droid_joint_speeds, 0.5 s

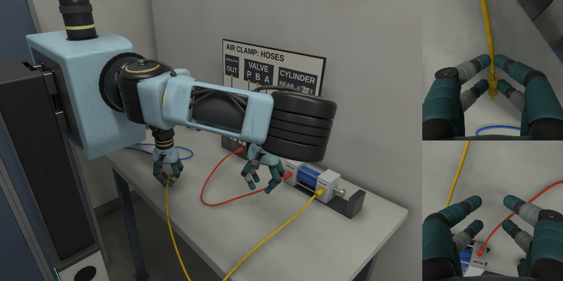R joints 94 75 -116 127 77 -72 -61, 359 -281 131, 0 0 -100, -42 91 0, 25, tips 18 -20 131, 19 21 131, -19 21 131, -19 -21 131. L joints 28 25 -80 121 33 -100 39, 236 24 40, -1 0 -100, -69 72 1, 2, tips 19 9 132, 19 -10 132, -19 -12 131, -19 13 130. Torso joints 832. Base. Camera -168 -715 645, 55 68 -48, 77 -64 -3

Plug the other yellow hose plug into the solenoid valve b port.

[0.00, 0.00, 0.00, 0.00, 0.00, 0.00, 0.00, 0.77, 0.000, 0.000, 0.000, 0.000, 0.000, 0.000, 0.000, 0.000, 0.000, 0.000, 0.000, 0.000, 0.47, 0.00, 0.23, -0.38, 0.50, 0.08, -1.02, 1.00, 0.000, 0.000, 0.000, 0.000, 0.000, 0.000, 0.000, 0.000, 0.000, 0.000, 0.000, 0.000, 0.000, 0.000, 0.000, 0.000]
